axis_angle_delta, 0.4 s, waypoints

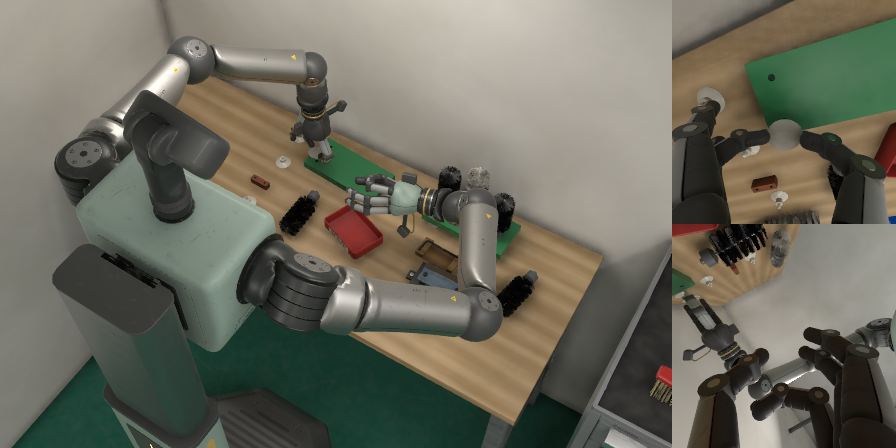R 498 -76 216, -22 97 -9, -90 -17 39, 34, tips 0 -27 145, 23 31 146, 0 25 147, -23 -22 97. L 643 143 54, 1 0 -100, -41 -91 -1, 30, tips 0 26 130, 23 -78 145, 0 -22 131, -23 -78 145. Base. Camera -481 -709 1696, 48 34 -81, 55 -83 -3

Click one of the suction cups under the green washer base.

right position: 0.0 0.0 0.0; gripper: 3.3; thumb: 0.0 0.0 0.0; index: 0.0 0.0 0.0; middle: 0.0 0.0 0.0; ring: 0.0 0.0 0.1
left position: -0.1 -0.1 -1.0; rotation: 0.02 -0.87 0.49 0.1; gripper: 1.5; thumb: 0.0 -1.5 -0.7; index: 0.0 0.0 0.0; middle: 0.0 2.1 -1.1; ring: 0.0 0.0 0.0
